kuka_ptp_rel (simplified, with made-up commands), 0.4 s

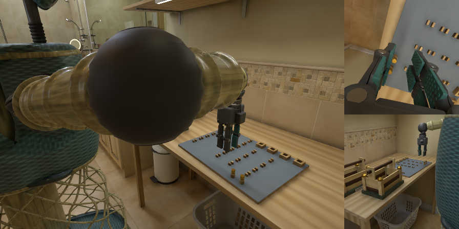R joints 121 62 58 116 -79 -80 -62, 651 -329 135, -1 1 -100, 94 35 -1, 32. Torso joints 575. Base. Camera 283 -859 491, 27 89 -36, 95 -30 -3

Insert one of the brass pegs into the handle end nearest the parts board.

PTP_REL {A1 -1.90, A2 4.38, A3 -1.84, A4 -4.73, A5 -2.90, A6 0.93, A7 -8.34}
SET_torso({t1 2.6})
